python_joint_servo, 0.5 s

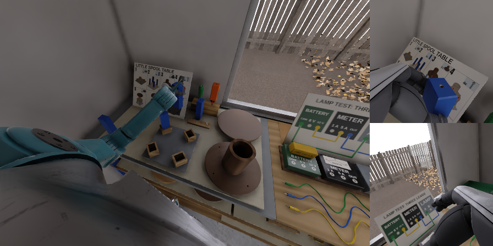R joints 26 48 33 124 58 -93 73, 459 -423 454, 58 58 -57, 70 -71 0, 96, tips 15 -12 123, 21 106 124, 4 106 125. L joints 20 32 -11 116 -11 -82 116, 561 384 252, 81 -11 -58, -14 -99 0, 40, tips 14 -19 124, 21 -74 125, 4 -74 125. Torso joints 372. Base. Head 33 48. Camera 113 43 626, 56 36 -74, 55 -84 0
right.servo_j([0.447, 0.844, 0.574, 2.163, 1.012, -1.631, 1.275])
right.gripper.move(0.096)
right.move_thumb(0.015, -0.012, 0.123)
right.move_index(0.021, 0.106, 0.124)
right.move_middle(0.004, 0.106, 0.125)
left.servo_j([0.355, 0.560, -0.189, 2.018, -0.198, -1.425, 2.027])
left.gripper.move(0.040)
left.move_thumb(0.014, -0.019, 0.124)
left.move_index(0.021, -0.074, 0.125)
left.move_middle(0.004, -0.074, 0.125)
torso.move(0.372)
base.move(0.000, 0.000, 0.000)
head.move(0.579, 0.840)

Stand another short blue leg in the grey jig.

right.servo_j([0.448, 0.845, 0.574, 2.163, 1.013, -1.632, 1.276])
left.servo_j([0.212, 0.617, -0.234, 2.346, -0.035, -1.403, 1.927])
left.gripper.move(0.025)
left.move_thumb(0.016, -0.032, 0.122)
left.move_index(0.021, -0.065, 0.123)
left.move_middle(0.004, -0.070, 0.124)
head.move(0.577, 0.840)
